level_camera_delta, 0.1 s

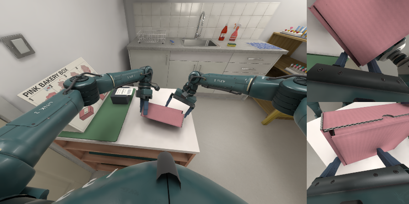R 129 442 394, -38 91 -18, -88 -29 37, 110. L -54 420 368, -6 79 -62, 40 -55 -74, 52. Base. Head 6 43. Camera 532, 0 69 73, 100 0 0

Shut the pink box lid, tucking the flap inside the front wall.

R494498494513499496499 L497508492514499494499 B500500500
